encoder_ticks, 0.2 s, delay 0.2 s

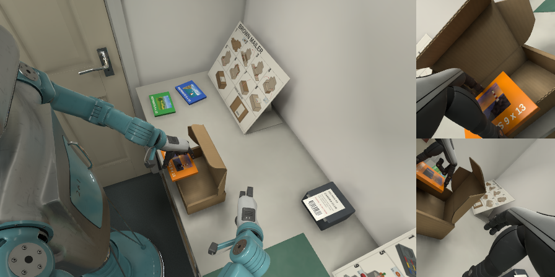R joints 43 50 -48 94 94 -41 -43, 521 -184 999, 22 29 -93, 48 80 36, 86, tips 15 -4 125, 21 97 126, 4 97 125. L joints 31 21 -54 122 4 -99 57, 408 78 962, 0 1 -100, -100 0 0, 65, tips 15 9 124, 15 -98 126, 6 -45 64. Torso joints 402. Base. Camera 281 -441 1781, 25 56 -79, 92 -38 2
2537,2615,1506,3116,3113,1583,1561,86,15,-4,125,21,97,126,4,97,125,2404,2286,1430,3431,2095,916,2701,65,15,9,124,15,-98,126,6,-45,64,402,0,0,2048

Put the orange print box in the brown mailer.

2536,2616,1506,3119,3111,1584,1562,86,16,-4,125,21,97,126,4,97,125,2442,2182,1405,3240,2067,1009,2698,49,15,-4,127,15,-86,128,6,-45,63,402,0,0,2048
